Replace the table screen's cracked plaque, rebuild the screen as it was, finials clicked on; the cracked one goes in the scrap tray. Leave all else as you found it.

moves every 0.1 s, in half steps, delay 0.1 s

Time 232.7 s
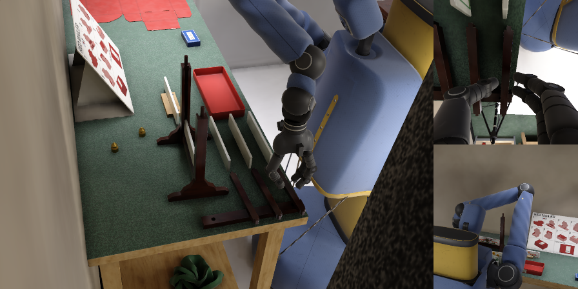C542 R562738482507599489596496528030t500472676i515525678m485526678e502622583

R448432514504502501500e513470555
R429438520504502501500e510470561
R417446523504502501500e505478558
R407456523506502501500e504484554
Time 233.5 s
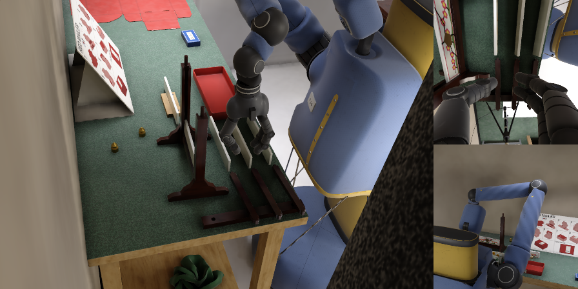C542 R530718491508600495597494525033t500472676i515528678m485528678e505613605

R400488529507502503500e507492523
R404492528505502503500e506494515
R412498526505502503500e503498512
R425504523e497500507
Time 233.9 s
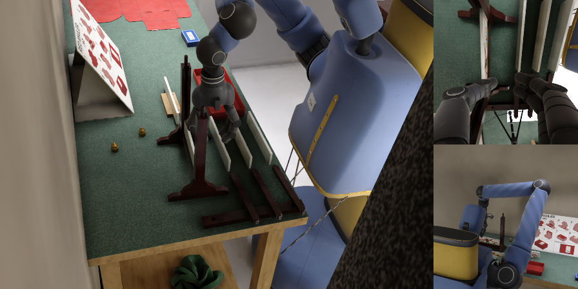C542 R505715499507600499597493523033t500472676i515528678m485528678e506612611

R440508518503502503500
R460510511
R477514507502500502500
R491514504
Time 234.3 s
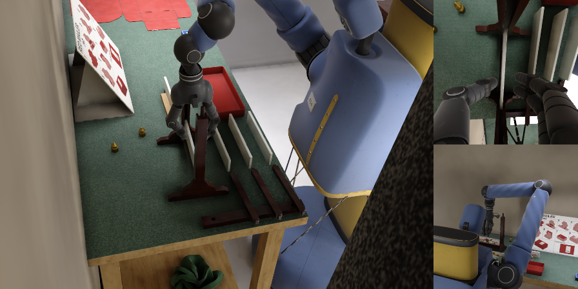C542 R493717503507600500597493522033t500472676i515528678m485528678e505612613

R500512500
R502508498
hold
R504498499
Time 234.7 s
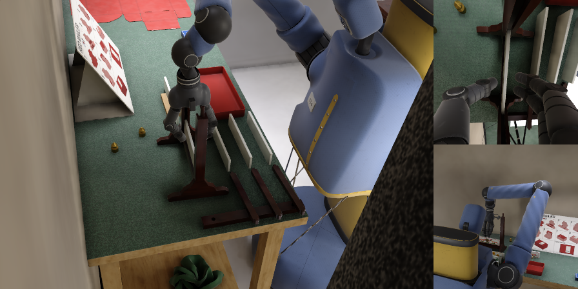C542 R492720503507600501597493522033t500472676i515528678m485528678e504613613

hold
hold
hold
R503508497t500504500i500496500m500495500
